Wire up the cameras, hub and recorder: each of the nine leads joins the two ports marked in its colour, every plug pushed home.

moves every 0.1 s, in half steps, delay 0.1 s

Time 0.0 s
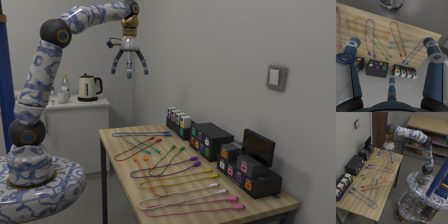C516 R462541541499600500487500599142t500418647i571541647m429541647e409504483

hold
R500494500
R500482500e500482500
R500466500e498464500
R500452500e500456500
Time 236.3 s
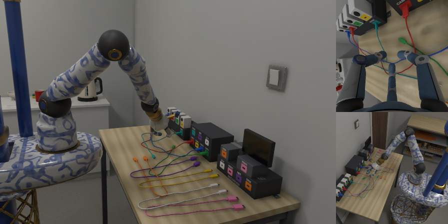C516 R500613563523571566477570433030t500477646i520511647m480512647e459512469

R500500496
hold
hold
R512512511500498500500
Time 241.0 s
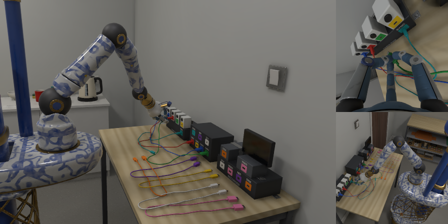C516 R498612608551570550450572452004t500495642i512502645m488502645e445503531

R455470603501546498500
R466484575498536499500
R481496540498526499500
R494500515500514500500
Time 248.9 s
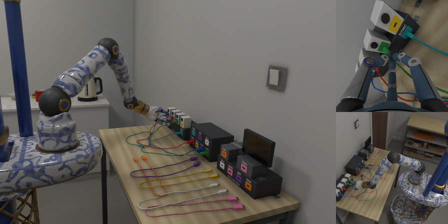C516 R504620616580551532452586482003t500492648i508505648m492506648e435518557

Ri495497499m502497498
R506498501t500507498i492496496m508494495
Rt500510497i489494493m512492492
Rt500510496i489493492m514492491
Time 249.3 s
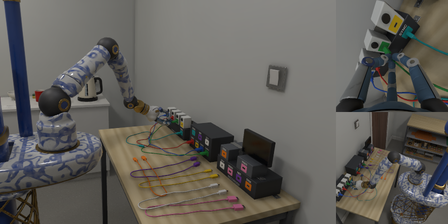C516 R504619616580551532452586482001t500493646i507504648m492505648e435517556

Ri488493492m514491491
Rt500509495i488493492m516490490
R504500500499500497500i488492492m517489490
R504498500504500484500t500510495i487492491m518488489
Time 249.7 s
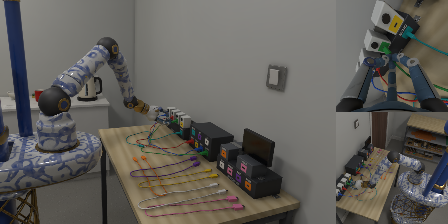C516 R505619616580551532453586482000t500494646i506504647m492506648e435517556

R502498501510496472500i486491491
R501498503512496472500
R505498503509496478500
R510498503e516518504
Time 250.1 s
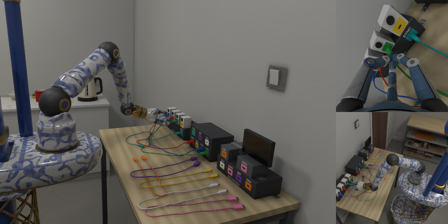C516 R504618616587534537469594487000t500495646i505504647m492506648e435523561

R514498503503500495500e522510493
R519498503e516508495
R521498507t500506497i492494495m512491493
R525498509t500504498i494495496m511492494
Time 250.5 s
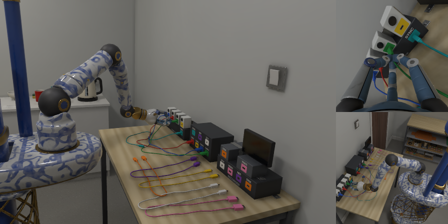C516 R505618617587532537471595488000t500495646i505504647m492506648e438524560

R523498508
R523498508
hold
hold
R506500501500500500500t500502499i495496497m509492495
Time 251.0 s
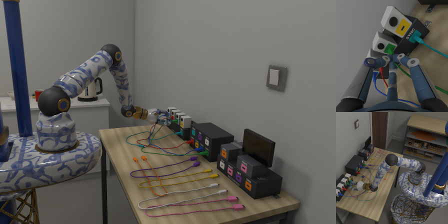C516 R506618617587532537471595488000t500495645i505505646m492507648e438524560

R494500495t500494501i503500499m501497498
R492498494500500500500t500486501i511505500m492503499
R491496495t500484501i513507500m489505499
R485494494t500487500i512508500m488506499
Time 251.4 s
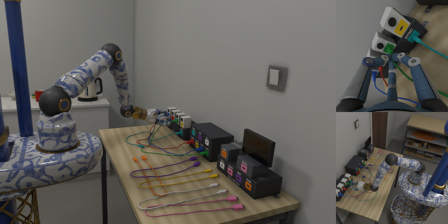C516 R505618616587532537470595488005t500490646i509505646m491506647e438523559

R481488493t500494500i507504501m493504500
R478476491
R478468486
R491472479499500502500
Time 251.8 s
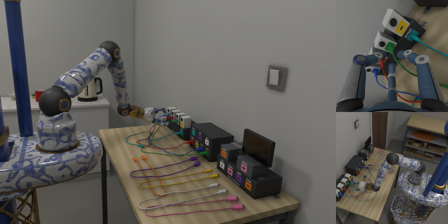C516 R501615614587532537470595487029t500478646i520511647m481511646e436520558

R505480469498500504500t500498500i501501500m498501500
R520480440496500507500
R531478410496500512500e533452429
R540486385495500513500e557454399
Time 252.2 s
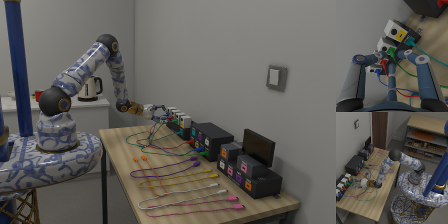C516 R502609604586536537467593485032t500476647i521512647m479512647e438509547

R544494372493500514500e568462378
R544496367493498514500e561468365
R546498364493498514500e545472361
R546500359493498517500e528476359
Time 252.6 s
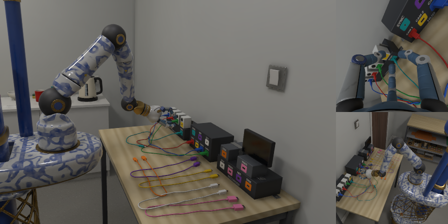C516 R510608580582545536459589482033t500476647i521512647m479513647e449504527

R546500359493498517500e513480362
R545500361492498516500e502486363
R546502364492500516500e493496367
R543506369494500515500e487502387
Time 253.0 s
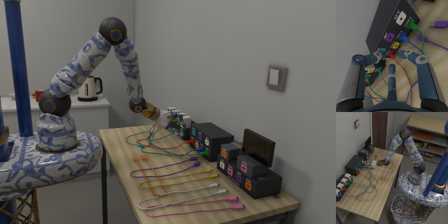C516 R520608551575556534449583477033t500476647i521512647m479513647e452499497

R538514384495500513500e491512401
R531526406494500511500
R526538424495498509500
R523544435498500508500
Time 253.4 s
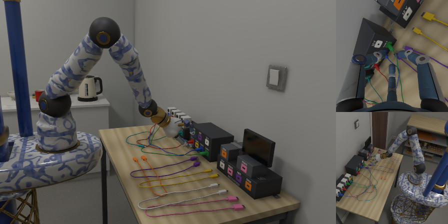C516 R529611526569565532441576473033t500476647i521512647m479513647e451502476

R521546439498500508500
R519544442496500507500
R516540448497500505500
R511530461498500504500
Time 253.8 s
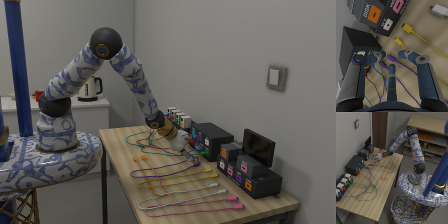C516 R534621512565569531437572471033t500476647i521512647m479513647e455510465

R508518475
R504508488499500502500
hold
R500500500
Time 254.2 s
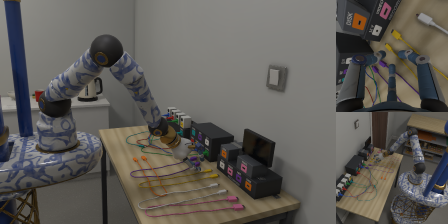C516 R535625506564571530436571470033t500476647i521512647m479513647e456514460

hold
hold
hold
R513502498
R531506493
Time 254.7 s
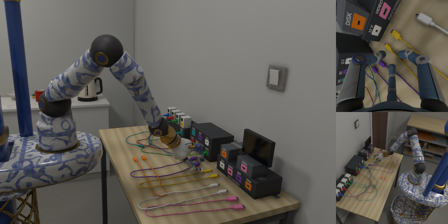C516 R536626506564571530436570470033t500476647i521512647m479513647e456514460

R551510488
R564514486
R558520488
R546522490
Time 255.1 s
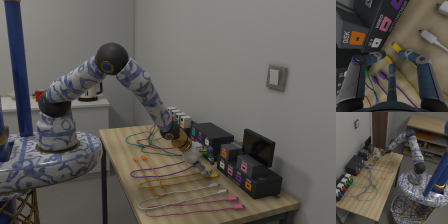C516 R547628503563571530436570470033t500476647i521512647m479513647e460520460

R526524493
R510522498
R502516501
R502508501
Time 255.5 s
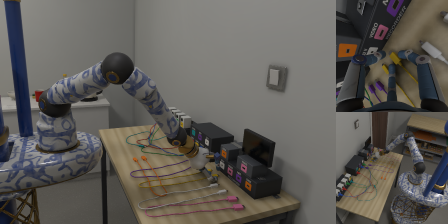C516 R552633502564571530436570470032t500476647i521512647m479512646e464527459

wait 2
R500504500i501503501m500503501
hold
Ri502504501m499504502
R498506499500502500500
R496506498t500503500i499502501m501502501
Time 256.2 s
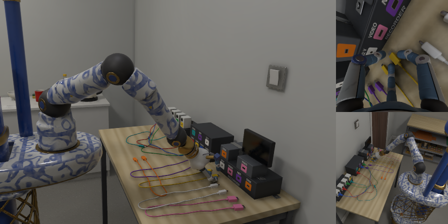C516 R552634502564571530436571470031t500476647i520510646m479510646e464527459

R496508498t500508500i493498501m506499501
Rt500512500i490496501m511497501
R500508500t500511500i490497501m511497501
Rt500504498i494500498m506500498
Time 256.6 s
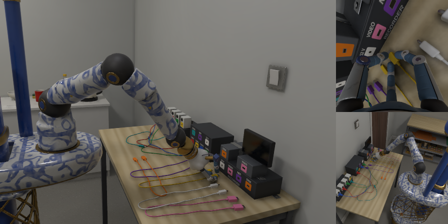C516 R552634502564571530436571471016t500485647i515506647m485505647e464527459

Rt500505496i490498494m510498494
Rt500508494i484495490m515496490
R500504500i484495490m516495490
hold
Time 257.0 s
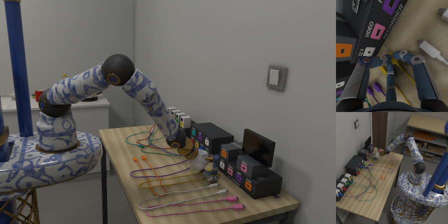C516 R552635502564571530435571471008t500493642i514503645m486503645e465528459

R500496500m515497492
R500488500i484497492
R498474499
R497464501
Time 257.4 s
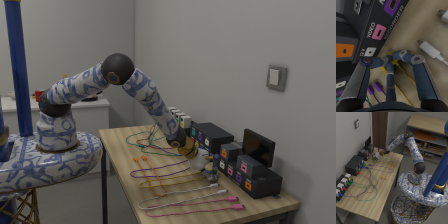C516 R552634502564571530435570471007t500494641i514502644m486502644e464527459

R499464502
R502470501
R500482500
R500494500m516498492
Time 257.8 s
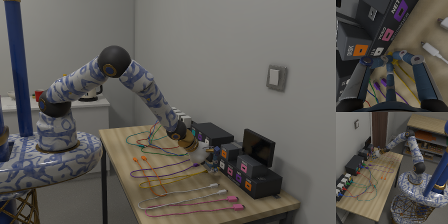C516 R552627502564571529435570471007t500494641i514502644m486502644e462522460

hold
hold
R494492512500502500500
R484482526
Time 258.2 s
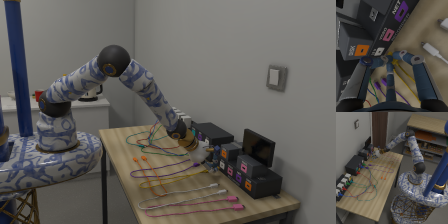C516 R552626502564571529435570471007t500494641i514502644m486502644e461521460

R472472549
R461468570i484498492e491448565
R449474593
R440482606501502498500
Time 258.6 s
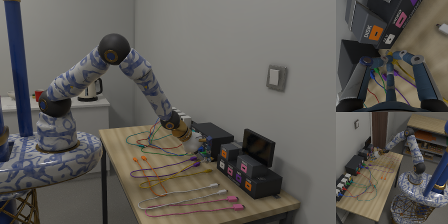C516 R545620514564571529435571471007t500494641i514502644m486502644e460513469

R436490613
R434498617
R438506614e496486599
R446514603500502500500
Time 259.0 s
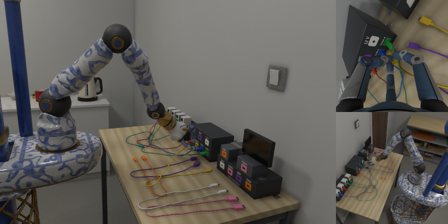C516 R530619539565571529435571472007t500494641i514502645m486502644e459505489

R465524585
R485532567
R515532544
R533528528
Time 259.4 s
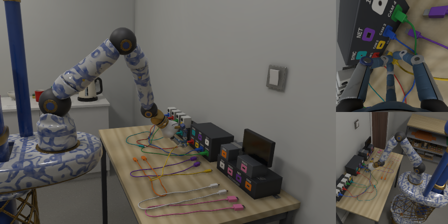C516 R524625556565571528435571472007t500494641i514502645m486502644e460508505

R530518516
R520508508
R512502504
R505500503i483498492
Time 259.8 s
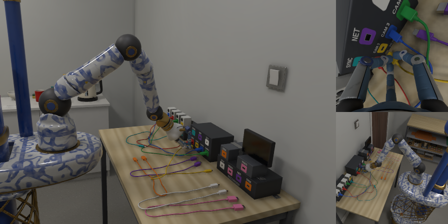C516 R530629560565571528435571472007t500494641i514502645m486502644e465513508

R502498501
hold
hold
R503500504
R507500508
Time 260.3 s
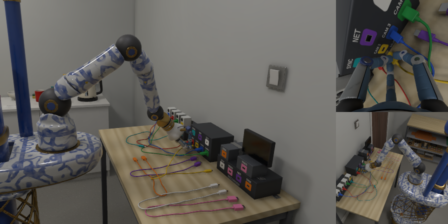C516 R530629560565571528435571472007t500494641i514503645m486502644e465513509

R509500509500502500500
R511500510i483499492m517498492
R511498508
R511500506
